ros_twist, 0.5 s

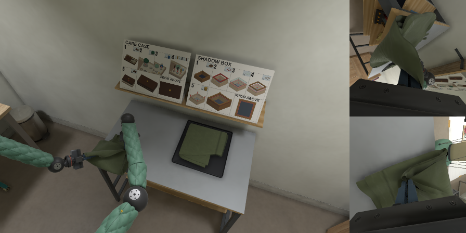R 957 -128 850, -38 1 -93, -93 2 38, 4. L 816 23 899, 73 -57 -37, 64 39 66, 3. Base. Camera 314 -666 2101, 61 20 -77, 31 -95 1

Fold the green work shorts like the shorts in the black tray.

right_twist: {linear: {x: 0.000, y: 0.000, z: 0.000}, angular: {x: 0.00, y: 0.00, z: 0.00}}
right_gripper: {position: 0.007}
left_twist: {linear: {x: 0.053, y: 0.044, z: -0.007}, angular: {x: 0.45, y: -0.25, z: -0.32}}
left_gripper: {position: 0.000}
cmd_vel: {linear: {x: 0.000, y: 0.000}, angular: {z: 0.000}}
